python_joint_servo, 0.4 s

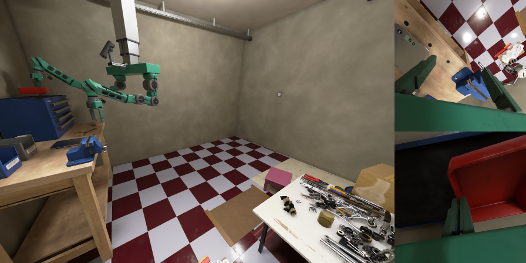R joints 34 62 31 38 115 157 107, 563 -605 906, 24 -10 -97, 46 89 2, 4. L joints -7 0 88 25 118 150 126, 518 169 694, 0 0 -100, 0 100 0, 104. Torso joints 447. Base. Camera 1079 1279 928, -85 -41 -32, -43 90 0
right.servo_j([0.599, 1.091, 0.539, 0.657, 2.013, 2.743, 1.865])
right.gripper.move(0.004)
left.servo_j([-0.127, -0.004, 1.544, 0.441, 2.066, 2.614, 2.193])
left.gripper.move(0.104)
torso.move(0.447)
base.move(0.000, 0.000, 0.000)

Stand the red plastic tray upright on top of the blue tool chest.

right.servo_j([0.712, 1.307, 0.260, 0.641, 2.186, 2.538, 2.025])
right.gripper.move(0.000)
left.servo_j([-0.128, -0.002, 1.543, 0.439, 2.065, 2.615, 2.193])
